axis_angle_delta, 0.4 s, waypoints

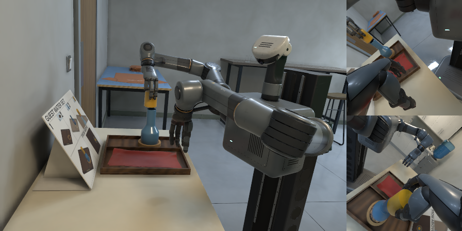R 296 -479 264, 0 -1 -100, 26 97 -1, 49, tips 16 13 124, 26 78 125, 6 79 125, -13 42 56. L 345 -91 170, 6 17 -98, 35 92 18, 73, tips 17 -2 124, 28 -91 125, 6 -92 124, -17 -91 121. Base. Camera 850 666 543, -49 -82 -28, -87 49 9

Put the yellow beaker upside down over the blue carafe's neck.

right position: -0.2 0.9 -0.2; rotation: 0.37 -0.09 0.93 1.6; gripper: 3.5; thumb: 0.5 4.1 -1.1; index: -0.2 -2.2 -0.5; middle: 0.0 -2.1 -0.6; ring: 0.0 0.0 0.0
left position: 0.0 0.0 0.0; gripper: 7.3; thumb: 0.0 0.0 0.0; index: 0.0 0.0 0.0; middle: 0.0 0.0 0.0; ring: 0.0 0.0 0.0
base: 0.0 0.0 0.0
